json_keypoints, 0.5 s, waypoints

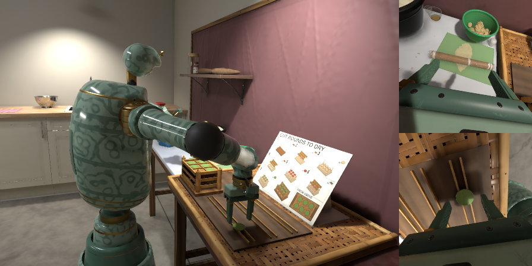R 393 -375 85, -2 0 -100, -100 0 2, 66. L 461 402 204, 77 4 -64, 5 -100 -1, 110. Base. Camera -45 -1102 563, 35 91 -21, 93 -35 3
{"right": {"points": [395.4, -374.3, 204.8, 436.0, -374.7, 84.0, 350.3, -374.6, 85.7]}, "left": {"points": [368.6, 397.6, 280.6, 463.5, 337.5, 203.1, 457.5, 467.3, 204.1]}, "base": [0.0, 0.0, 0.000]}

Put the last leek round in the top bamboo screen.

{"right": {"points": [396.1, -374.2, 179.4, 436.7, -374.7, 58.6, 350.9, -374.6, 60.3]}, "left": {"points": [368.5, 398.7, 279.9, 462.8, 337.6, 202.5, 458.0, 467.5, 203.3]}, "base": [0.2, -0.6, 0.001]}
